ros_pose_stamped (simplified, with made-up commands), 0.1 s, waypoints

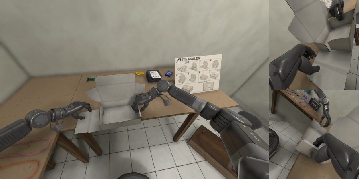R 473 -108 836, -1 20 -98, -2 98 20, 11, tips 16 33 123, 21 61 124, 6 59 123, -10 43 56, -22 42 51. L 505 217 829, 21 -27 -94, -68 65 -34, 36, tips 15 -21 125, 21 -72 125, 4 -72 125, -12 -73 122, -28 -75 109. Base. Head -10 38. Camera 115 -14 1350, 73 -13 -67, -17 -99 1
right_pose: {position: {x: 0.4725, y: -0.1084, z: 0.8358}, orientation: {x: 0.010, y: -0.995, z: -0.098, w: 0.004}}
right_gripper: {position: 0.0114}
right_thumb: {thumb_x: 0.0161, thumb_y: 0.0335, thumb_z: 0.1230}
right_index: {index_x: 0.0211, index_y: 0.0607, index_z: 0.1244}
right_middle: {middle_x: 0.0062, middle_y: 0.0591, middle_z: 0.1233}
right_ring: {ring_x: -0.0099, ring_y: 0.0429, ring_z: 0.0558}
right_little: {little_x: -0.0223, little_y: 0.0422, little_z: 0.0513}
left_pose: {position: {x: 0.5050, y: 0.2166, z: 0.8293}, orientation: {x: -0.385, y: 0.906, z: -0.166, w: 0.046}}
left_gripper: {position: 0.0357}
left_thumb: {thumb_x: 0.0151, thumb_y: -0.0213, thumb_z: 0.1247}
left_index: {index_x: 0.0208, index_y: -0.0718, index_z: 0.1254}
left_middle: {middle_x: 0.0039, middle_y: -0.0721, middle_z: 0.1253}
left_ring: {ring_x: -0.0124, ring_y: -0.0728, ring_z: 0.1219}
left_little: {little_x: -0.0278, little_y: -0.0751, little_z: 0.1090}
base: {forward: 0.0000, left: 0.0000, turn_left: 0.000}
head: {pan: -0.170, tilt: 0.659}

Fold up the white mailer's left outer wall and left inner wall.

right_pose: {position: {x: 0.4752, y: -0.0829, z: 0.8832}, orientation: {x: -0.008, y: -0.998, z: -0.062, w: 0.002}}
right_gripper: {position: 0.0297}
right_thumb: {thumb_x: 0.0152, thumb_y: 0.0241, thumb_z: 0.1239}
right_index: {index_x: 0.0224, index_y: 0.0685, index_z: 0.1253}
right_middle: {middle_x: 0.0062, middle_y: 0.0684, middle_z: 0.1243}
right_ring: {ring_x: -0.0099, ring_y: 0.0413, ring_z: 0.0610}
right_little: {little_x: -0.0223, little_y: 0.0410, little_z: 0.0549}
left_pose: {position: {x: 0.5011, y: 0.2064, z: 0.8254}, orientation: {x: -0.366, y: 0.909, z: -0.193, w: 0.053}}
left_gripper: {position: 0.0358}
left_thumb: {thumb_x: 0.0152, thumb_y: -0.0211, thumb_z: 0.1247}
left_index: {index_x: 0.0207, index_y: -0.0719, index_z: 0.1253}
left_middle: {middle_x: 0.0039, middle_y: -0.0712, middle_z: 0.1253}
left_little: {little_x: -0.0278, little_y: -0.0749, little_z: 0.1090}
base: {forward: 0.0000, left: -0.0002, turn_left: 0.000}
head: {pan: -0.156, tilt: 0.656}
